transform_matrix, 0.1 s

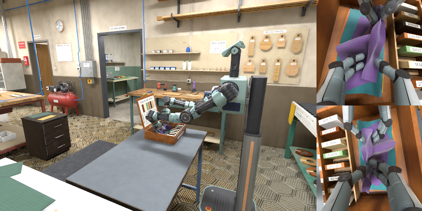R 602 -27 893, -11 36 -93, 98 -11 -16, 0, tips 0 -5 146, 12 8 148, -12 7 148. L 607 62 847, -16 -57 -81, -98 1 19, 21, tips 0 19 145, 12 -19 146, -12 -19 146. Base. Camera 14 1407 1458, 41 -88 -24, -91 -42 0
right matrix: 0.159 0.981 -0.107 0.602 0.928 -0.112 0.357 -0.027 0.338 -0.156 -0.928 0.893; gripper: 0.000; thumb: 0.000 -0.005 0.146; index: 0.012 0.008 0.148; middle: -0.012 0.007 0.148
left matrix: 0.098 -0.982 -0.161 0.607 -0.822 0.011 -0.570 0.062 0.561 0.188 -0.806 0.847; gripper: 0.021; thumb: 0.000 0.019 0.145; index: 0.012 -0.019 0.146; middle: -0.012 -0.019 0.146
base: 0.000 0.000 0.000

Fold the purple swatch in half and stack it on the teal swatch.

right thumb: 0.000 0.011 0.138; index: 0.012 -0.005 0.142; middle: -0.012 -0.006 0.142
left matrix: 0.099 -0.982 -0.161 0.607 -0.822 0.011 -0.570 0.062 0.561 0.188 -0.806 0.846; gripper: 0.024; thumb: 0.000 0.021 0.145; index: 0.012 -0.020 0.147; middle: -0.012 -0.019 0.147
